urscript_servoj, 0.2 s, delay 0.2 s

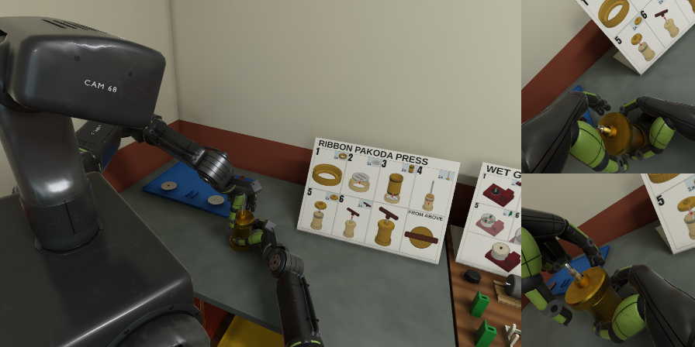R joints 36 6 -57 81 65 -28 43, 456 206 44, -30 88 -38, 95 32 0, 51, tips 15 14 124, 24 80 125, 6 80 125, -10 43 56, -22 42 51. L joints 101 52 -110 126 52 -81 100, 455 209 107, -1 -1 -100, -94 -33 1, 83, tips 15 2 124, 24 -96 125, 6 -96 125, -10 -40 66, -21 -39 59. Torso joints 428. Base. Camera -16 -346 669, 60 62 -50, 74 -67 5
servoj([0.6365, 0.1134, -1.0033, 1.4139, 1.1424, -0.4916, 0.7471]) # right
rq_move(119) # right
set_thumb([0.015, 0.014, 0.124]) # right
set_index([0.024, 0.080, 0.125]) # right
set_middle([0.006, 0.080, 0.125]) # right
set_ring([-0.010, 0.043, 0.056]) # right
set_little([-0.022, 0.042, 0.051]) # right
servoj([1.7684, 0.9015, -1.9207, 2.1969, 0.9100, -1.4056, 1.7429]) # left
rq_move(36) # left
set_thumb([0.015, 0.002, 0.124]) # left
set_index([0.024, -0.096, 0.125]) # left
set_middle([0.006, -0.096, 0.125]) # left
set_ring([-0.010, -0.040, 0.066]) # left
set_little([-0.021, -0.039, 0.059]) # left
set_torso([0.428])
set_base([0.000, 0.000, 0.0000])

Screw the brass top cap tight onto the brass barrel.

servoj([0.6352, 0.1131, -1.0046, 1.4134, 1.1443, -0.4890, 0.7440]) # right
rq_move(159) # right
set_thumb([0.016, 0.041, 0.119]) # right
set_index([0.023, 0.066, 0.123]) # right
set_middle([0.006, 0.066, 0.122]) # right
servoj([1.7640, 0.6049, -1.9182, 1.9476, 1.2565, -1.8156, 2.4937]) # left
rq_move(35) # left
set_thumb([0.015, 0.003, 0.124]) # left
